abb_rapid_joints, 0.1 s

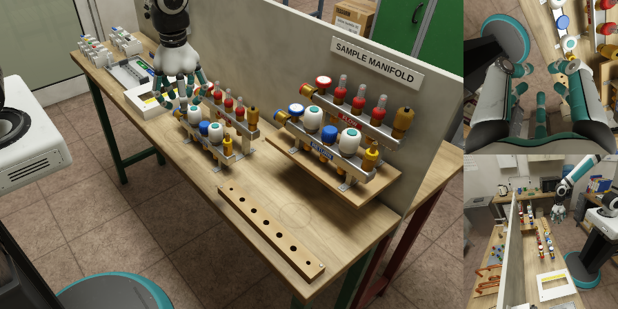R joints 11 7 127 0 46 68, 451 -78 270, 0 0 -100, 19 -98 0, 51, tips 0 -33 146, 32 -10 147, 20 27 146, -19 27 146, -31 -10 146. Torso joints 842. Base. Camera 93 -744 768, 45 59 -68, 78 -62 -2
MoveAbsJ [11.3,6.7,127.4,-0.1,45.7,67.5], vmax, fine, tool0;
g_MoveTo 50.6;
Set_thumb [0.0,-33.0,146.1];
Set_index [31.7,-10.4,146.6];
Set_middle [19.8,27.1,146.2];
Set_ring [-19.4,27.1,146.4];
Set_little [-31.4,-10.2,146.5];
Set_torso [841.5];
Set_base [0.0,0.0,0.0];

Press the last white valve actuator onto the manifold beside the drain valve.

Stop;
